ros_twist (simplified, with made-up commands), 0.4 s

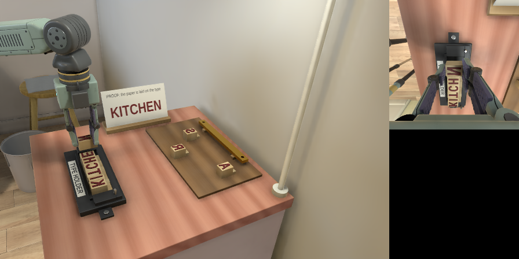R 504 113 78, 0 0 -100, 100 -1 0, 33. Base. Camera 421 -553 495, 43 74 -52, 88 -48 6

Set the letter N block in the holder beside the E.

twist: {linear: {x: -0.001, y: 0.003, z: -0.009}, angular: {x: 0.00, y: 0.00, z: 0.00}}
gripper: {position: 0.027}
cmd_vel: {linear: {x: 0.000, y: 0.000}, angular: {z: 0.000}}
